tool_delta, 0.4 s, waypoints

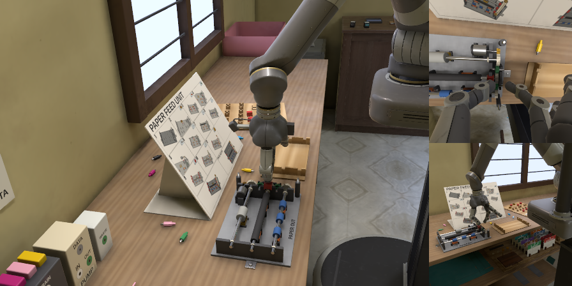R 116 600 973, 3 99 10, 25 -10 96, 19, tips 0 -23 176, 30 124 157, 0 20 178, -30 123 159. Base. Camera 686, -3 46 89, 100 6 0

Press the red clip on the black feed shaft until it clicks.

R500498520500500500499t500501500i500500500m500500500r500502498 B500500500
